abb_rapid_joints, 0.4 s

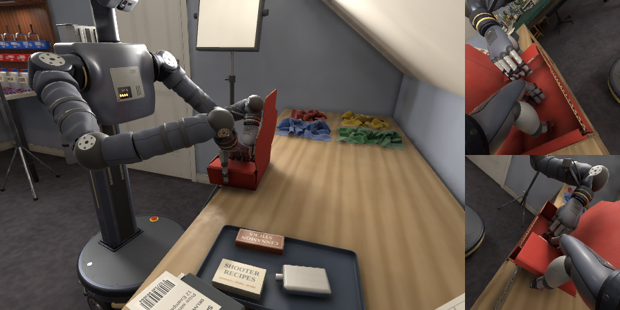R joints 58 16 -53 73 84 -82 -58, 548 -1 805, 1 2 -100, -20 98 2, 66, tips 15 7 126, 21 89 125, 4 86 125, -12 86 121, -28 102 104. L joints 33 30 -26 97 68 -86 -42, 515 151 777, 1 0 -100, -25 97 0, 49, tips 15 -16 124, 21 -81 125, 4 -78 125, -13 -78 122, -28 -80 109. Torso joints 597. Base. Camera 934 -636 1177, -47 79 -39, 86 51 0
T_ROB_R: MoveAbsJ [58.2,16.0,-53.4,73.3,83.9,-81.8,-57.6], vmax, fine, tool0;
T_ROB_R: g_MoveTo 65.6;
T_ROB_R: Set_thumb [14.8,7.0,126.3];
T_ROB_R: Set_index [21.0,89.1,125.2];
T_ROB_R: Set_middle [4.0,86.1,125.3];
T_ROB_R: Set_ring [-12.2,85.9,121.5];
T_ROB_R: Set_little [-27.9,102.2,103.6];
T_ROB_L: MoveAbsJ [32.9,30.2,-26.3,97.3,67.9,-85.6,-42.3], vmax, fine, tool0;
T_ROB_L: g_MoveTo 48.6;
T_ROB_L: Set_thumb [14.9,-16.1,124.0];
T_ROB_L: Set_index [21.2,-81.5,125.5];
T_ROB_L: Set_middle [4.2,-77.9,125.1];
T_ROB_L: Set_ring [-12.5,-77.6,122.0];
T_ROB_L: Set_little [-27.6,-79.8,109.3];
Set_torso [596.9];
Set_base [0.0,0.0,0.0];

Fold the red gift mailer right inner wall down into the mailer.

T_ROB_R: MoveAbsJ [58.4,15.7,-53.8,71.5,83.6,-82.3,-57.8], vmax, fine, tool0;
T_ROB_R: g_MoveTo 43.7;
T_ROB_R: Set_thumb [14.7,20.3,125.6];
T_ROB_R: Set_index [20.9,75.4,125.1];
T_ROB_R: Set_middle [4.0,83.5,124.3];
T_ROB_R: Set_ring [-12.2,81.7,121.4];
T_ROB_R: Set_little [-27.9,98.4,105.4];
T_ROB_L: MoveAbsJ [32.9,29.8,-27.8,96.0,66.3,-85.9,-42.6], vmax, fine, tool0;
T_ROB_L: g_MoveTo 32.2;
T_ROB_L: Set_thumb [15.9,-29.2,122.0];
T_ROB_L: Set_index [21.1,-74.4,124.4];
T_ROB_L: Set_middle [4.2,-74.9,124.1];
T_ROB_L: Set_ring [-12.5,-77.8,122.0];
T_ROB_L: Set_little [-27.6,-80.0,109.3];
Set_torso [595.7];
